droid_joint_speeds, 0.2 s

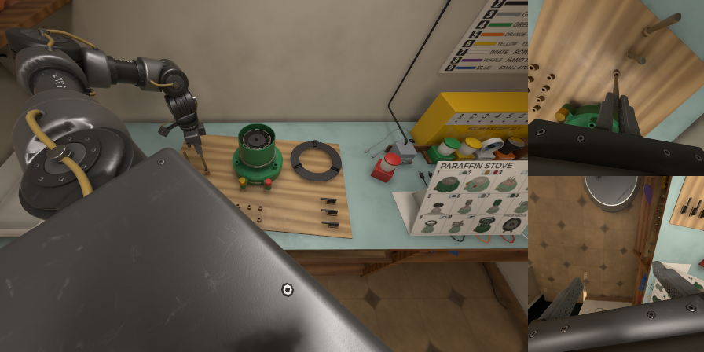R joints 133 43 -113 139 -72 26 -148, 375 -274 444, 0 0 -100, 48 88 0, 110. L joints 94 88 -122 102 -63 -5 73, 321 603 174, 0 0 -100, 50 87 0, 9. Torso joints 895. Base. Head 43 56. Camera 102 50 779, 41 39 -83, 69 -73 0

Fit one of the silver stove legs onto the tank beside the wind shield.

[-0.01, -0.01, -0.01, -0.03, 0.00, 0.00, -0.02, 0.00, 0.22, -0.06, 0.30, 0.19, -0.53, 0.06, 0.29, 1.00, 0.000, 0.000, 0.000, 0.00, 0.00, 0.00]
